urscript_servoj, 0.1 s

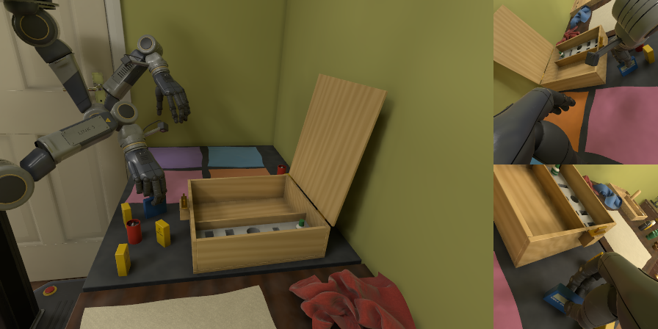R joints -26 12 -18 92 -35 -107 90, 405 -82 58, 0 0 -100, 55 -83 1, 9, tips 15 33 124, 24 58 125, 6 57 126, -9 40 59, -21 40 54. L joints 16 27 -3 110 40 -115 -44, 434 182 223, 0 0 -100, -57 82 0, 96, tips 15 12 123, 21 -106 124, 4 -106 125, -13 -107 122, -28 -104 102. Torso joints 613. Base. Camera 509 -787 469, 19 90 -40, 98 -18 5
servoj([-0.4476, 0.2130, -0.3170, 1.6019, -0.6052, -1.8702, 1.5780]) # right
rq_move(230) # right
set_thumb([0.015, 0.033, 0.124]) # right
set_index([0.024, 0.058, 0.125]) # right
set_middle([0.006, 0.057, 0.126]) # right
set_ring([-0.009, 0.040, 0.059]) # right
set_little([-0.021, 0.040, 0.054]) # right
servoj([0.2817, 0.4718, -0.0473, 1.9217, 0.6955, -2.0119, -0.7651]) # left
rq_move(0) # left
set_thumb([0.015, 0.012, 0.123]) # left
set_index([0.021, -0.106, 0.124]) # left
set_middle([0.004, -0.106, 0.125]) # left
set_ring([-0.013, -0.107, 0.122]) # left
set_little([-0.028, -0.104, 0.102]) # left
set_torso([0.613])
set_base([0.000, 0.000, 0.0000])

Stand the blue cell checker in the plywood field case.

servoj([-0.4437, 0.2370, -0.3192, 1.6692, -0.6143, -1.9302, 1.5054]) # right
rq_move(255) # right
set_thumb([0.017, 0.048, 0.119]) # right
set_index([0.023, 0.052, 0.123]) # right
set_middle([0.006, 0.050, 0.122]) # right
set_ring([-0.010, 0.040, 0.058]) # right
set_little([-0.021, 0.040, 0.053]) # right
